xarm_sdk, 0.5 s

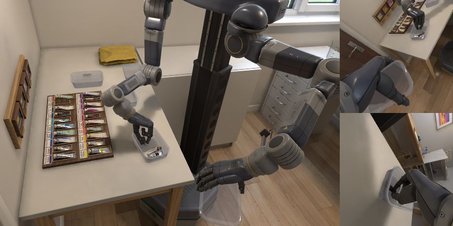R 370 33 22, 20 35 -91, -86 50 0, 0, tips 15 36 124, 16 59 125, 7 44 66, -10 41 58, -21 40 53. L 425 419 153, 0 0 -100, -50 87 0, 96, tips 16 17 121, 21 -113 120, 4 -108 124, -12 -110 121, -28 -104 102. Base. Camera 919 578 804, -61 -48 -63, -67 74 9
right.set_servo_cartesian([370.5, 32.9, 21.9, 179.9, 23.8, -120.4])
right.set_gripper_position(1)
right.move_thumb(14.5, 36.4, 124.2)
right.move_index(15.6, 59.4, 125.4)
right.move_middle(6.9, 43.7, 65.8)
right.move_ring(-9.7, 40.5, 57.8)
right.move_little(-21.4, 40.2, 52.6)
left.set_servo_cartesian([424.7, 418.8, 153.0, -180.0, 0.1, -150.2])
left.set_gripper_position(850)
left.move_thumb(16.3, 16.5, 121.2)
left.move_index(21.4, -113.1, 120.4)
left.move_middle(4.2, -107.7, 124.1)
left.move_ring(-12.4, -110.0, 120.9)
left.move_little(-27.7, -104.4, 102.2)
base.move(0.0, 0.0, 0.0)

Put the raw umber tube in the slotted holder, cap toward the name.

right.set_servo_cartesian([376.3, 11.0, 93.3, 180.0, 24.5, -124.7])
right.set_gripper_position(0)
right.move_thumb(15.5, 40.4, 123.2)
right.move_index(16.9, 54.9, 123.9)
right.move_middle(5.9, 44.0, 66.3)
right.move_ring(-10.6, 41.7, 58.6)
right.move_little(-21.1, 40.3, 52.5)
left.set_servo_cartesian([424.5, 418.9, 153.2, -180.0, 0.1, -150.2])
left.move_thumb(11.1, -15.4, 124.2)
left.move_index(21.0, -80.0, 127.4)
left.move_middle(4.4, -95.6, 125.2)
left.move_ring(-11.6, -94.1, 124.8)
left.move_little(-28.0, -102.9, 103.4)
base.move(-0.1, 0.2, 0.0)
